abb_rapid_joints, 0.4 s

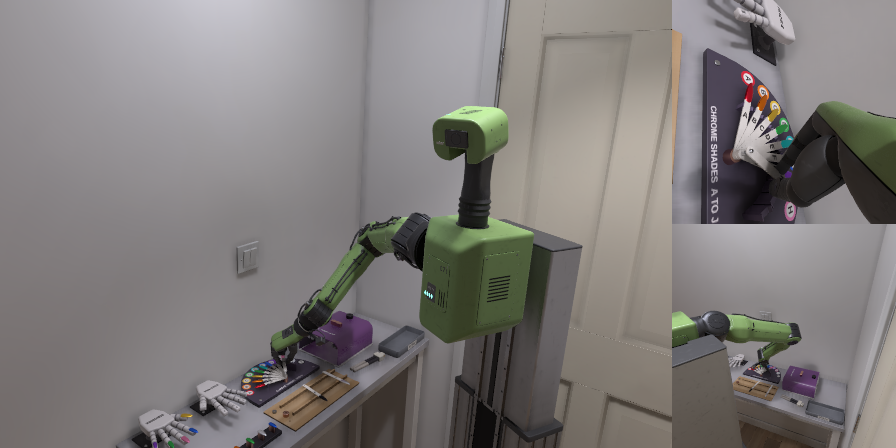R joints -47 70 101 -38 67, 283 -546 57, -12 -35 -93, 97 -25 -3, 1, tips 15 35 125, 16 57 126, 7 44 71, -10 40 64. Torso joints 809. Base. Camera 750 803 902, -41 -87 -26, -91 42 3
MoveAbsJ [-47.5,69.9,100.9,-37.9,67.1], vmax, fine, tool0;
g_MoveTo 0.5;
Set_thumb [15.2,34.9,124.6];
Set_index [15.8,57.3,125.9];
Set_middle [6.6,43.5,71.5];
Set_ring [-9.9,40.2,63.8];
Set_torso [808.8];
Set_base [0.0,0.0,0.0];

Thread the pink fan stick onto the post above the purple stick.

MoveAbsJ [-46.7,68.7,100.5,-37.8,65.7], vmax, fine, tool0;
g_MoveTo 0.0;
Set_thumb [14.9,37.1,123.6];
Set_index [15.9,55.1,125.3];
Set_middle [6.5,43.5,71.8];
Set_ring [-9.9,40.2,64.2];
Set_base [-0.1,0.0,0.0];
